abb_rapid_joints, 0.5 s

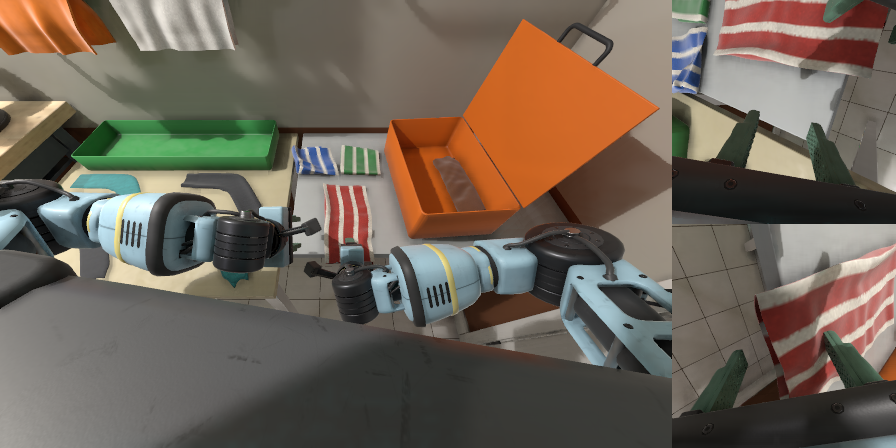R joints 92 12 -109 114 17 -89 14, 424 15 764, 65 10 -75, 74 13 66, 80. L joints 92 47 -92 137 27 -84 10, 431 148 846, 58 -10 -81, -81 -15 -57, 50. Torso joints 408. Base. Head 9 57. Camera 182 11 1300, 53 9 -84, 16 -99 0
T_ROB_R: MoveAbsJ [92.3,12.4,-109.4,114.0,17.4,-88.5,13.6], vmax, fine, tool0;
T_ROB_R: g_MoveTo 80.4;
T_ROB_L: MoveAbsJ [91.6,47.2,-92.1,137.5,27.4,-84.0,9.9], vmax, fine, tool0;
T_ROB_L: g_MoveTo 50.4;
Set_torso [407.7];
Set_base [0.0,0.0,0.0];
Set_head [9.2,57.2];

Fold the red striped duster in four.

T_ROB_R: MoveAbsJ [92.3,12.6,-109.5,114.8,17.2,-89.0,13.8], vmax, fine, tool0;
T_ROB_R: g_MoveTo 77.4;
T_ROB_L: MoveAbsJ [90.9,46.6,-92.7,138.2,25.3,-85.2,10.8], vmax, fine, tool0;
T_ROB_L: g_MoveTo 53.4;
Set_base [0.2,0.0,0.0];
Set_head [9.1,57.2];
